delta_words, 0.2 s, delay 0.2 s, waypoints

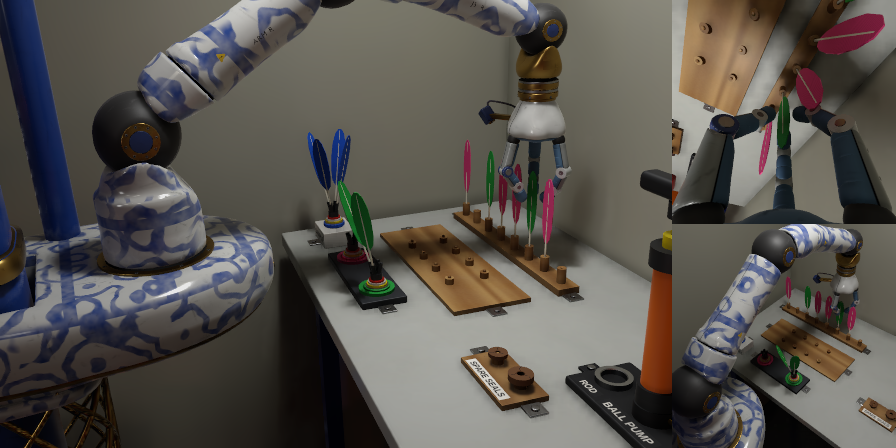R 297 345 1035, 0 100 0, 96 0 26, 24, tips 0 -20 147, 17 10 147, -17 10 147. Base. Camera 475, -2 35 94, 100 6 0

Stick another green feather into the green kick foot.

R up 1 close 13t500508500i494496500m506497500 B499499500
